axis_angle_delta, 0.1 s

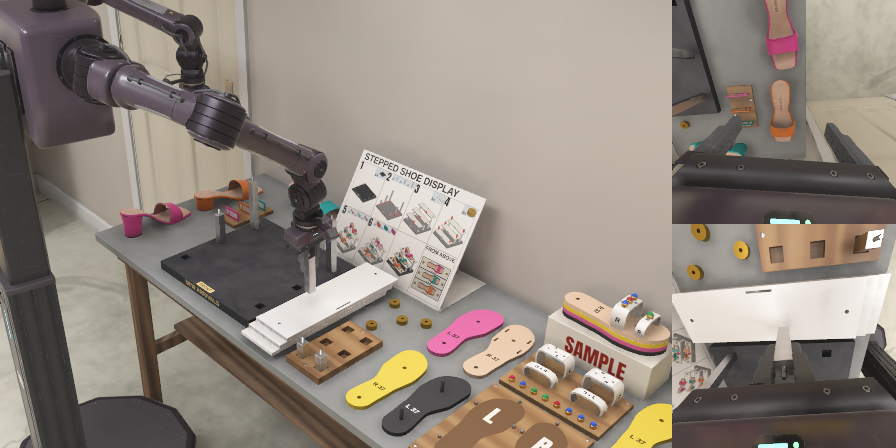R 449 -409 150, 9 12 -99, -98 -15 -11, 19. L 492 277 269, 0 0 -100, 0 100 0, 110. Base. Camera -384 -1735 1106, 50 73 -48, 83 -56 1

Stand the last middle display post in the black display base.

right position: 0.8 4.8 0.2; rotation: 0.81 -0.56 0.19 2.6; gripper: 0.0
left position: 0.0 0.0 0.0
base: 0.0 0.0 0.0
